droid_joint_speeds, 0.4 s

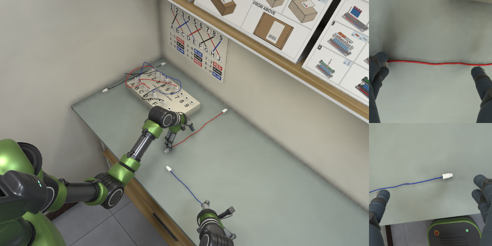R joints -9 2 135 40 -88 115, 514 -75 140, 52 13 -84, -12 -97 -23, 123, tips 0 -71 146, 12 69 146, -12 69 147. L joints 14 28 85 11 -66 165, 704 347 32, 13 0 -99, 99 -1 13, 123, tips 0 71 146, 12 -69 146, -12 -70 146. Torso joints 520. Base. Camera 107 -370 1218, 43 49 -76, 76 -66 0

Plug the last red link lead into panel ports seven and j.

[0.00, 0.01, -0.01, 0.00, 0.00, 0.00, 0.03, 0.000, 0.000, 0.000, 0.000, 0.000, 0.000, 0.000, 0.000, 0.000, 0.00, -0.03, -0.07, 0.01, 0.09, -0.02, 0.03, 0.000, 0.000, 0.000, 0.000, 0.000, 0.000, 0.000, 0.000, 0.000, -0.001, 0.000, 0.000, 0.000]
